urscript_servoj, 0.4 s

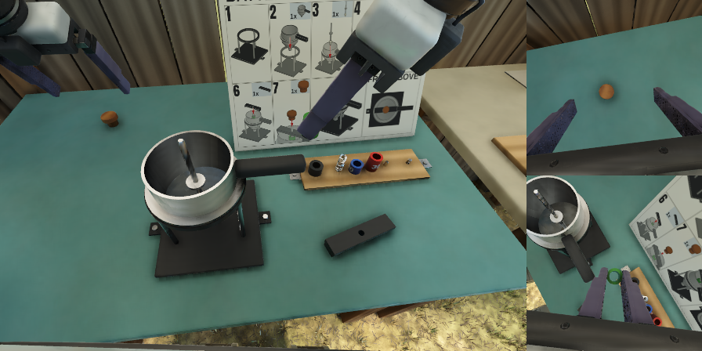R joints 99 38 -66 116 -79 92 22, 399 -60 186, 19 33 -92, 87 -49 1, 23. L joints 77 57 -54 96 -111 96 37, 570 361 122, 42 4 -91, 9 -100 0, 128. Torso joints 293. Base. Camera 145 2 395, 61 2 -79, 3 -100 0
servoj([1.7228, 0.6580, -1.1558, 2.0290, -1.3754, 1.6005, 0.3783]) # right
rq_move(210) # right
servoj([1.3456, 1.0017, -0.9452, 1.6834, -1.9356, 1.6697, 0.6394]) # left
rq_move(1) # left
set_torso([0.293])
set_base([0.000, 0.000, 0.0000])

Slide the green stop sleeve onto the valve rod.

servoj([1.8557, 0.3830, -1.1605, 1.9340, -1.3540, 1.6101, 0.6122]) # right
rq_move(255) # right
servoj([1.3413, 1.0039, -0.9453, 1.6857, -1.9358, 1.6651, 0.6400]) # left
set_torso([0.295])
